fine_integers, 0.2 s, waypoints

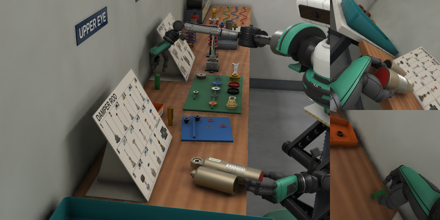R 530 -640 104, 0 0 -100, 100 2 0, 21, tips 15 22 124, 15 72 126, 7 43 74, -10 40 66, -22 39 60. L 523 234 25, 70 -72 -4, -72 -70 -1, 48, tips 15 -12 124, 24 -76 125, 7 -75 126, -10 -43 56, -22 -42 51. Base. Camera 1161 1252 767, -30 -87 -40, -94 33 0
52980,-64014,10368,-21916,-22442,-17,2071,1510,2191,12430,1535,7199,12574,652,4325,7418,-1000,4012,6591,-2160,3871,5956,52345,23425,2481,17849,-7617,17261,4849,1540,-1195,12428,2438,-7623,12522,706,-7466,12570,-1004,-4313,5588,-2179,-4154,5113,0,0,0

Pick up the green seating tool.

52676,-65558,9224,-22177,-22259,86,2036,1441,2156,12434,1532,7172,12575,650,4334,7437,-1006,4008,6558,-2136,3867,5950,52306,23520,2291,17854,-7603,17245,3305,1996,-5600,11123,2110,-5140,11824,613,-5696,11999,-1020,-4331,5554,-2110,-4067,5185,5,-4,-1
